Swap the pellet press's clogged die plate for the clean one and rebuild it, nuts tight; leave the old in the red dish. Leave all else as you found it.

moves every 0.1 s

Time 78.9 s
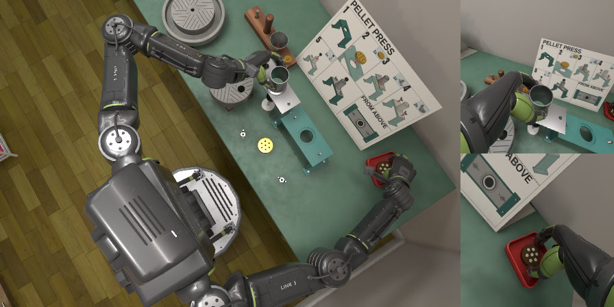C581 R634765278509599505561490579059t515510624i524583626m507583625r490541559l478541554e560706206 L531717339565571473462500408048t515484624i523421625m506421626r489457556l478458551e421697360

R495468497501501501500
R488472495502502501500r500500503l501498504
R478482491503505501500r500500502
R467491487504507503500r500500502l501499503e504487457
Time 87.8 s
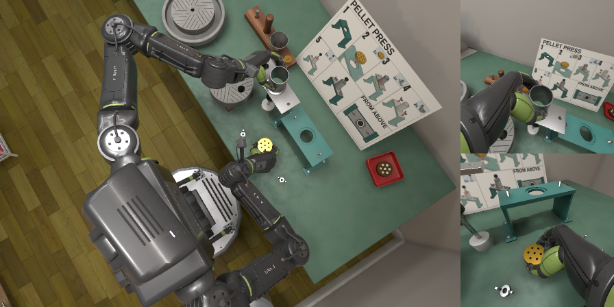C581 R527772297508579560599499487031t516515624i515578625m506544569r490540562l479539556e542739210 L531717339565571473462500408048t514484624i523421625m505421625r489457556l478458551e421697360

Rm500500497r500500497l500500498
R500498499m500500497l500500498
R499491498
R500482498m500500497r500501497l500501498 Lt506466490
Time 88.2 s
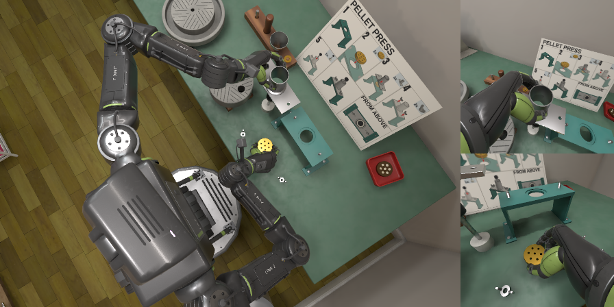C581 R527770297508579560599499487031t514515624i514578625m506544566r490540559l479539553e542739210 L531717339565571473462500408048t514484624i523421625m505421625r489457556l478458551e421697360

R503467498
R507454496501501500500e511482506
R511446494t503523496m500501499r500501499l500501499e515477506
R514447494e515477504
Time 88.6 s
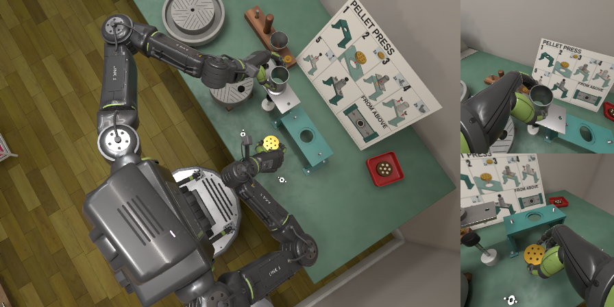C581 R531750296509579561599499486031t514515624i514578625m506545563r490541557l478541551e547732212 L531717339565571473462500408048t515484624i523421625m505421625r489457556l478458551e421697360

R519454492500501500500e514479499
R524462490r500502499l500501500e514481491
R532477487501501500500e514486479
R538489484501502500500e513490470
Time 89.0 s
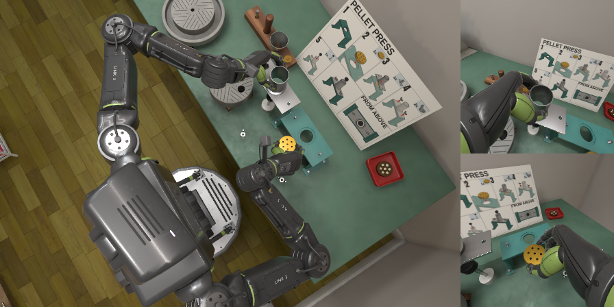C581 R541738292509579561599499485032t515515624i514578625m506545563r490543556l478542551e553724208 L531717339565571473462500408048t515484624i523421625m505421625r489457556l478458551e421697360

R536496484e510494469
R529499488e507495475
R517500493
hold
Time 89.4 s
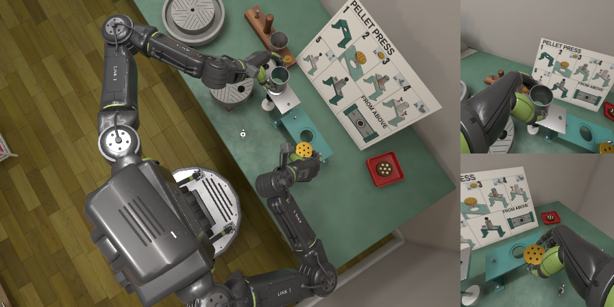C581 R554738288510579561599500484032t515515624i514578626m506545563r490543556l478542551e556722197 L531717338565571473462500408048t515484624i523421625m505421625r489457556l478458551e421697360

R499498498
hold
hold
hold
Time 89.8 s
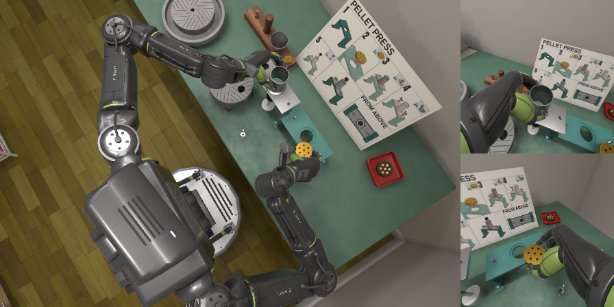C581 R554738288510579561599500484032t515515624i514578626m506545563r490543556l478542551e556722197 L531717339565571473462500408048t515484624i523421625m505421625r489457556l478458551e421697360

R504500510
R509503523
R511504529 Lt504466491
R510506527
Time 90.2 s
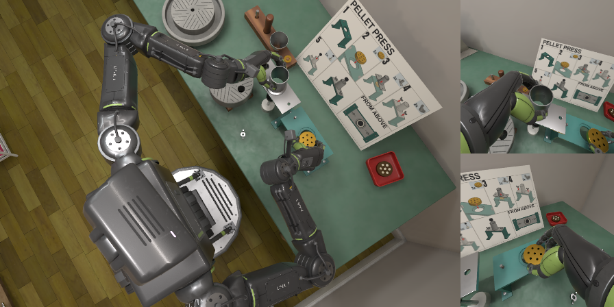C581 R558740298510579561599500484032t515515624i514578626m506545563r490543556l478542551e555722203 L531717339565571473462500408048t515484624i523421625m505421625r489457556l478458551e421697360

R506509516
R502510505e498502503
R500506499
hold
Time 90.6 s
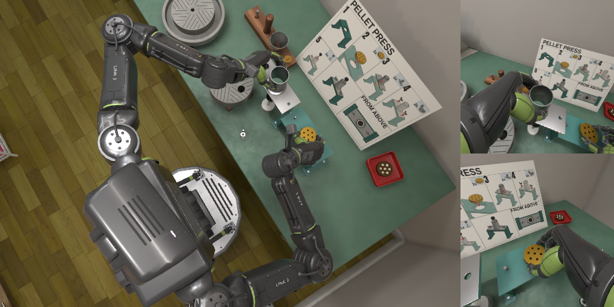C581 R559743301510579561599500484032t515515624i514578626m506545563r490543556l478542551e554723205 L531717338565571473462500408048t515484624i523421625m505421625r489457556l478458551e421697360

hold
hold
R499499498
R499500498
R500502498
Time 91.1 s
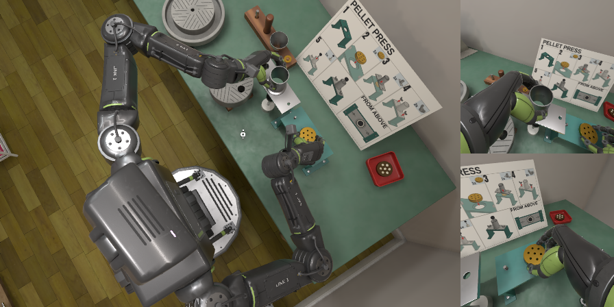C581 R559744301510579561599500484032t515515624i514578626m506545563r490543556l478542551e554723205 L531717339565571473462500408048t515484624i523421625m505421625r489457556l478458551e421697360

R500503498
R499498498
hold
R500498499
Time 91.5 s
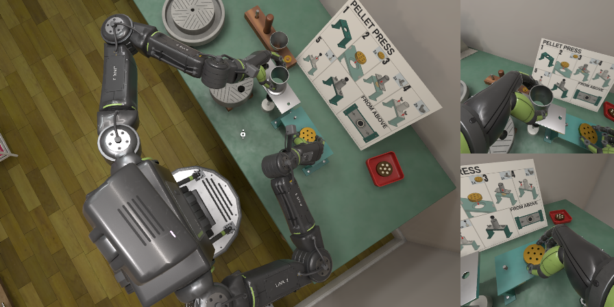C581 R559744301510579561599500484032t515515624i514578626m506545563r490543556l478542551e554724205 L531717339565571473462500408048t515484624i523421625m505421625r489457556l478458551e421697360

hold
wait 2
Rt500522496i503479496
Rt500511499i502490499
Rt500499500i500501500
